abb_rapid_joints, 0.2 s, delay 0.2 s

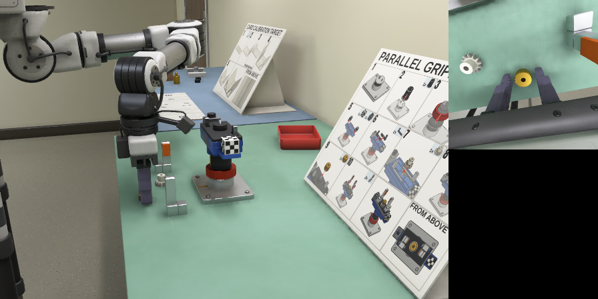R joints 1 94 93 129 89 85 61, 392 -339 14, 0 0 -100, -20 -98 0, 37. Torso joints 566. Base. Camera 178 -1156 367, 40 86 -31, 90 -43 -2
MoveAbsJ [1.4,93.5,93.3,129.3,89.3,85.2,61.2], vmax, fine, tool0;
g_MoveTo 37.3;
Set_torso [566.4];
Set_base [0.0,0.0,0.0];

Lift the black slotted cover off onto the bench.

MoveAbsJ [1.2,94.5,91.3,129.1,87.2,86.1,61.7], vmax, fine, tool0;
g_MoveTo 41.6;
Set_base [0.1,0.0,0.0];
